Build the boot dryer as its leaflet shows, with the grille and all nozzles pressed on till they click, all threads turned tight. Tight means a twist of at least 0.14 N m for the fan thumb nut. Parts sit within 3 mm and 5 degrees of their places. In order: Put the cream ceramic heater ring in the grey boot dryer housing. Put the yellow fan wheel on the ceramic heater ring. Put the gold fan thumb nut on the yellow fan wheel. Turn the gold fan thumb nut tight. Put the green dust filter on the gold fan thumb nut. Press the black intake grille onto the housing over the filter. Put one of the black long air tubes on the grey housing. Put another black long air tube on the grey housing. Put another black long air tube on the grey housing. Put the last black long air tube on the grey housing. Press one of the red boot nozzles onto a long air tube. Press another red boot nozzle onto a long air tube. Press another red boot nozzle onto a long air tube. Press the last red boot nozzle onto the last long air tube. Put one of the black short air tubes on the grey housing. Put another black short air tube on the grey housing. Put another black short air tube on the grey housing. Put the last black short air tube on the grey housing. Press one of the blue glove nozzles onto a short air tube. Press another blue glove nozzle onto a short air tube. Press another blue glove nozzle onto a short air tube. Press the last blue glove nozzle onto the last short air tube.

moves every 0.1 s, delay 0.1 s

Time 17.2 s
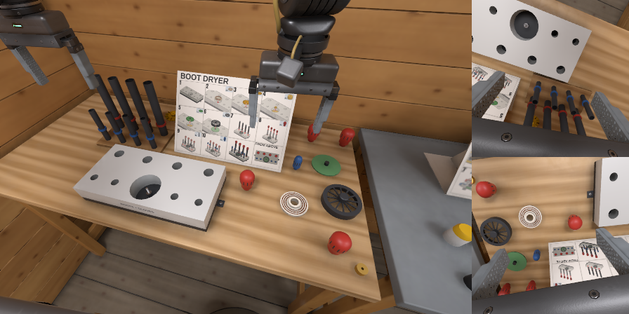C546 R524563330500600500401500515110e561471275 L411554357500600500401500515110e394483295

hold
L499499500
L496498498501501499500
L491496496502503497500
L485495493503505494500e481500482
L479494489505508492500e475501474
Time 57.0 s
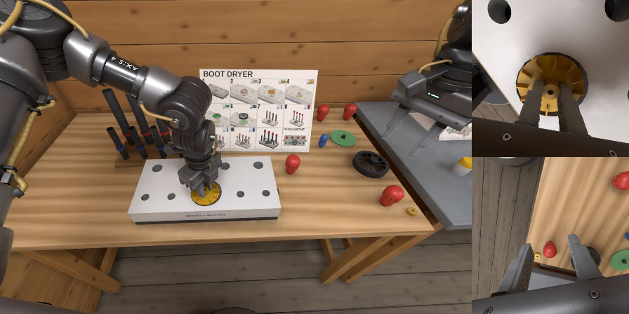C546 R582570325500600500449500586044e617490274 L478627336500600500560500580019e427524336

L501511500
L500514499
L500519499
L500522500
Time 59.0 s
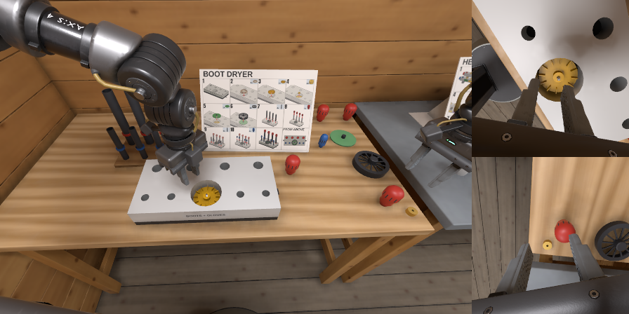C546 R613599326500600500465500594047e635508273 L469606335500600501560499580028e416510329

R539543502501513500500e518534498 L469452494
R536545502501511500500e516536499 L470452495
R531548501500510499500e514539501 L469454495
R524547501e512539501 L472459495
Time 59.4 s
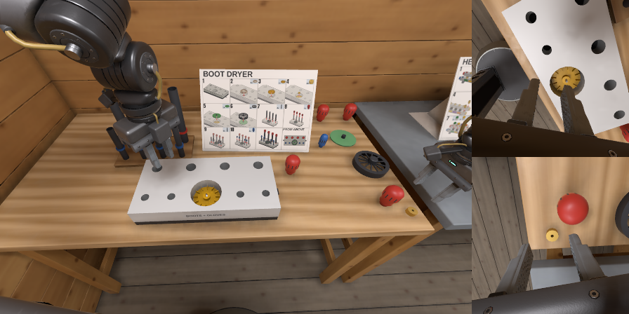C546 R626614327499600500480500598047e642523272 L458588333500600501560499580028e401499316

R517544502e508533502 L476465496
R511538502501501500500e504525503 L482473497
R506531501 L487480498
R502521500 L492489499
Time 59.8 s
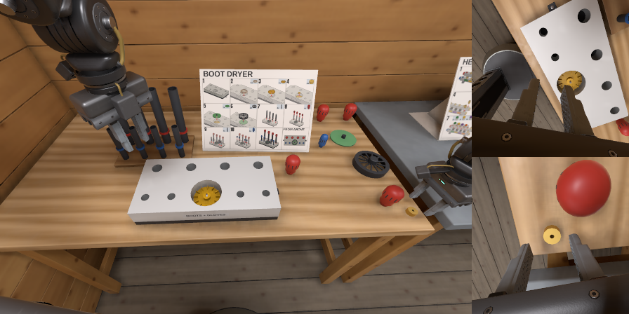C546 R635634327500600500486500599047e645536273 L448573331500600501560499580028e391493305

R499513500
R499507501
hold
hold
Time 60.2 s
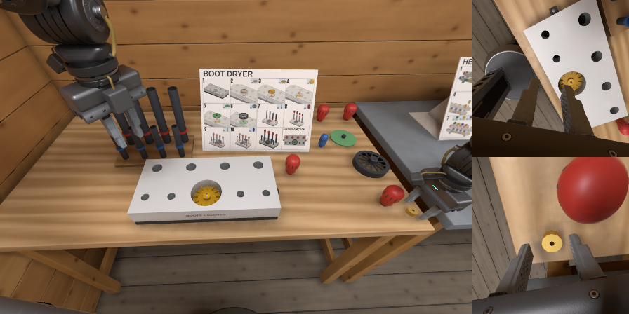C546 R635639327500600500486500599047e645540274 L447571331500600500560500580028e390492303

hold
R500499499
hold
hold
L500499499
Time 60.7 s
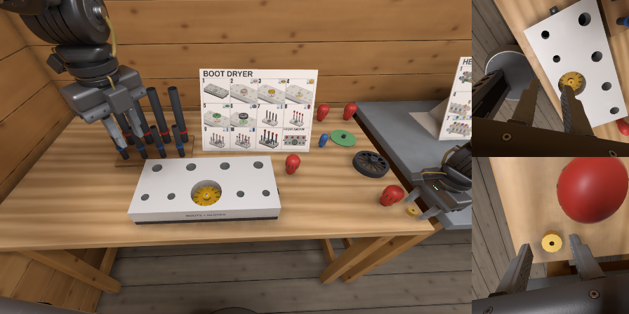C546 R635639327500600500486500599047e646540274 L447571331500600500560500580028e390492303

hold
hold
hold
R501508501
R502516502500499500500
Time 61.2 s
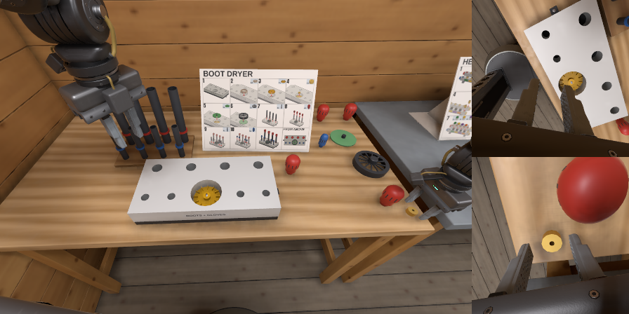C546 R635639327500600500486500599047e646540274 L447571331500600500560500580028e390492303

R502515501
R501508500
hold
hold
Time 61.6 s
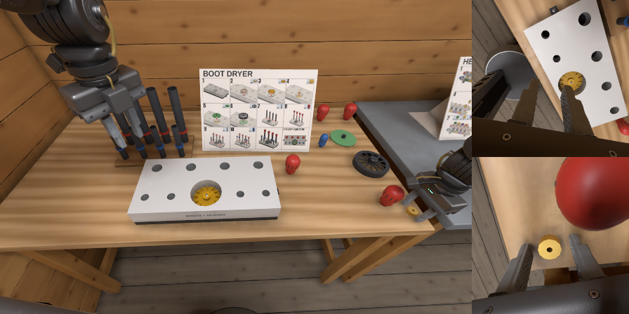C546 R635644328500600500485500599047e645542276 L447571331500600500560500580028e390492303

R500500500500500500460
R500500500500500500460
R500500500500500500460
R500500500500500500469
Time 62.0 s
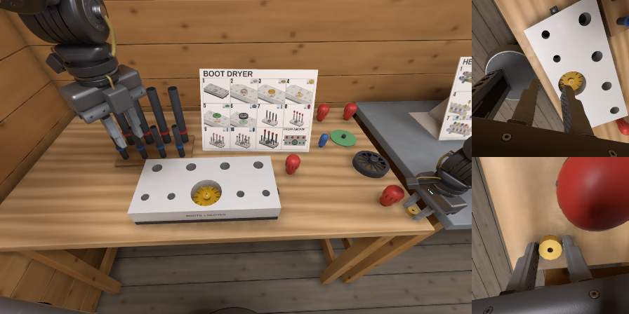C546 R635644328500600500485500599026e645543276 L447571331500600500560500580028e390492303

hold
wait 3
R500493500
R499485499500499500500
R496476497500496500500 L499500500
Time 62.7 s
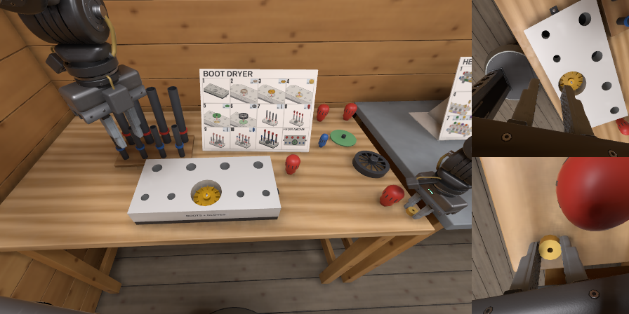C546 R635643328500600500485500599025e645542275 L447571331500600500560500580028e390492303

R492471493500494500500
R483471484500492500500
R474475476499490500500
R465484473499489500500
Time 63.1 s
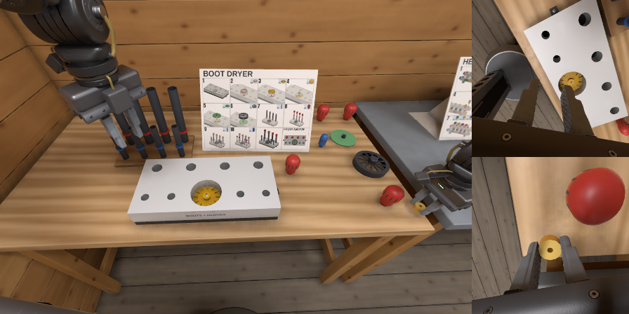C546 R632633325500600501478499598025e647536271 L446571331500600500560500580028e390492303

R459490477499489500500e498491500
R455493489500490500500e491489512
R455493503500490500500
R459495512499491501500
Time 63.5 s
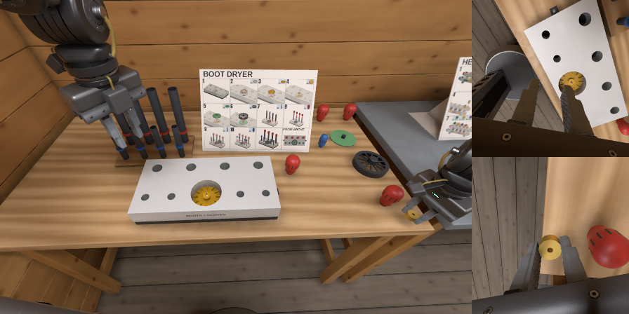C546 R616628316501600501464500593025e646533270 L446571331500600501560500580028e390492304

R466497513499492501500
R475497512500494501500
R482497508501496500500
R490498504500498500500
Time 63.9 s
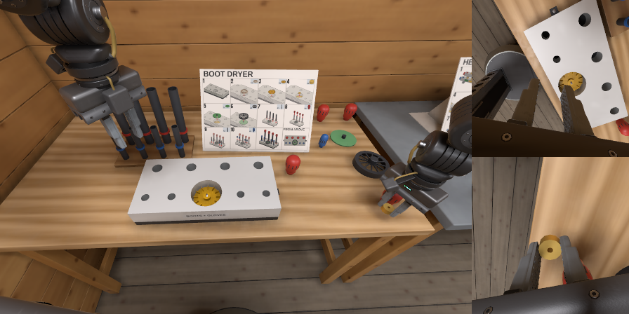C546 R602626321500600500453500588025e639530280 L446571331500600500560500580028e390492303

R496499502500499500500
hold
hold
hold
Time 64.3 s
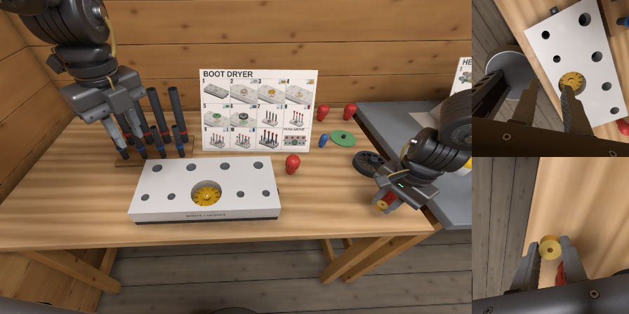C546 R600625322500600500452500588025e638530283 L446571331500600500560500580028e390492303

B504500503
B516500513
B532501526
R498502505 B545501535
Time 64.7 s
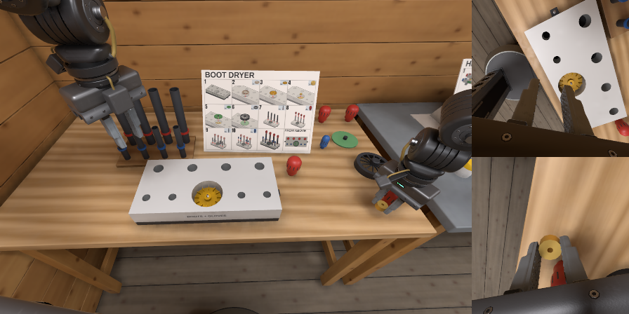C546 R600625323500600501452499588025e637530284 L446570331500600501560499580028e390492305

L499504507 B551501538
B552501539
B544501536
B531501526
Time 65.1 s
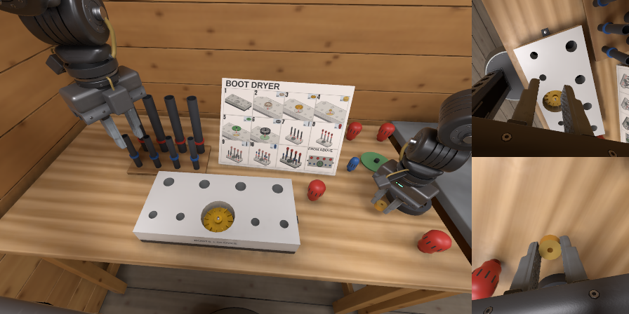C547 R599626322500600500452500588025e637529282 L446571330500600500560500580028e390492302

B515500513
R501498495 L500498496
hold
hold
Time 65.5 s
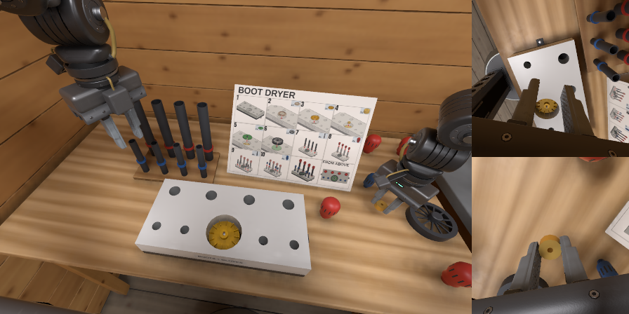C547 R600626322500600499452501588025e638530282 L446571330500600500560500580028e391492302

hold
hold
hold
R500499499
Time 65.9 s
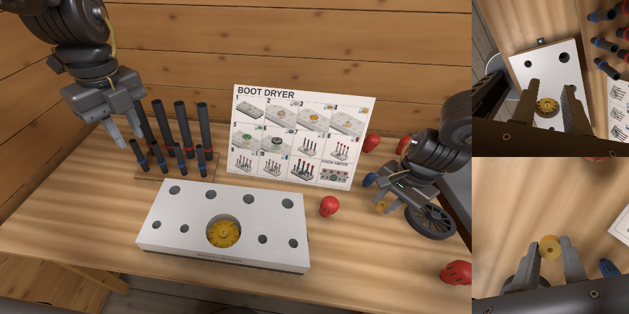C546 R600626322500600500452500588025e638530282 L446571331500600500560500580028e390492303

hold
hold
hold
R497493500500499500500
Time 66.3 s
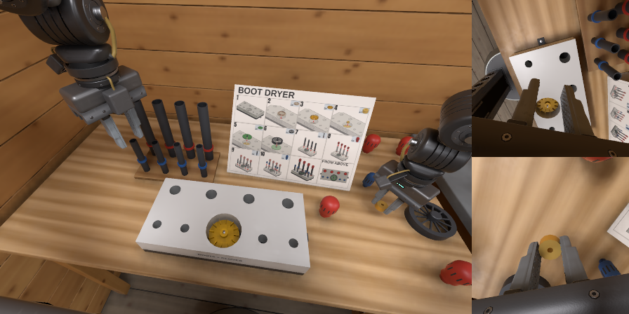C546 R600626322500600500452500588025e637530283 L446571331500600501560500580028e390492304

R494486499500497500500
R485481497500495500500
R474481495500493500500
R461484495500491500500
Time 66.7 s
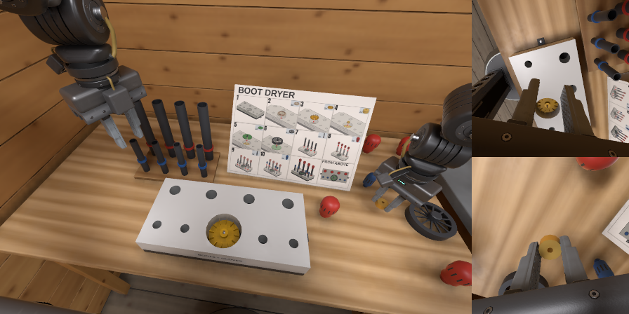C546 R597621322500600500448500586025e636527283 L446571331500600500560500580028e390492303

R452488494499490500500
R448493493499490500500e468488527
R447497492500490500500e465490528
R446500492500489501500e460494529
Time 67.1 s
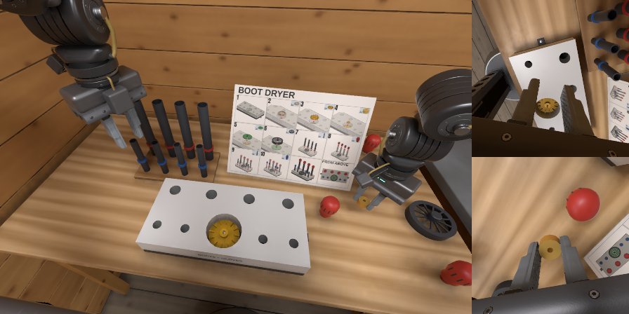C546 R579616320500600500438500578025e627522291 L446571331500600500560500580028e390492303

R446502492500489501500e459496528
R446502493500490501500
R446502492500490500500
R446502492500489500500
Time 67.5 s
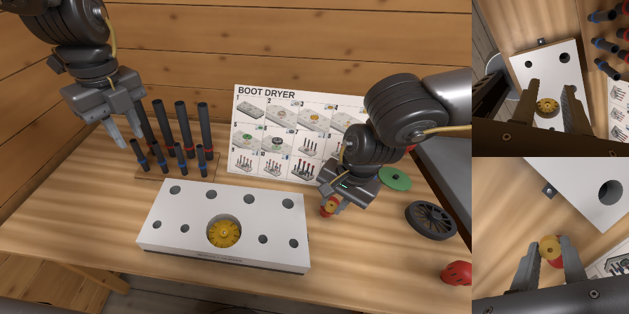C546 R557617317500600500427500568025e610519303 L446571331500600500560500580028e390492303

R446502492500489500500
R446502492500490501500
R447502492500490501500e449500514
R447503492500489501500e448501511
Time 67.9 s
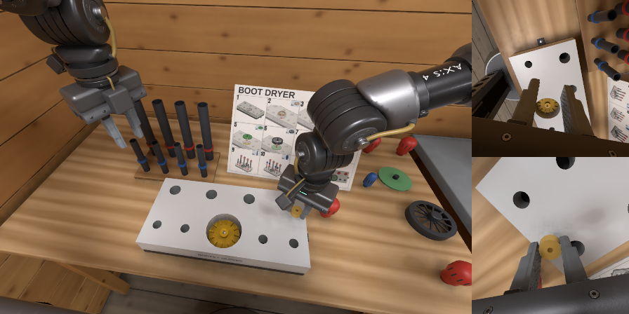C546 R536617314500600500418500557025e590520312 L446571331500600500560500580028e390492303

R447503492500489500500e446501508
R446503492500489500500e446504505
R447503493500490500500e448504502
R452505493500491501500e454506500
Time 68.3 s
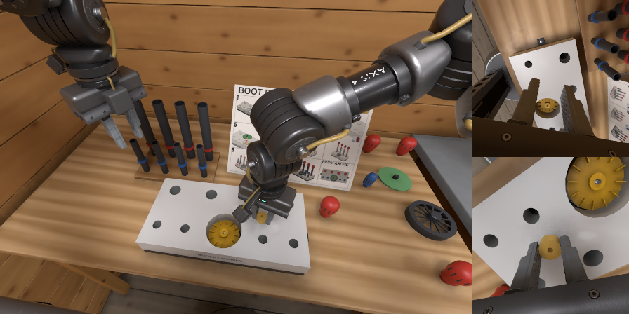C546 R514619311500600500410500543025e567521316 L446571331500600500560500580028e390492303

R458506494500492501500
R467507495500493501500
R475508496500494500500
R486510498
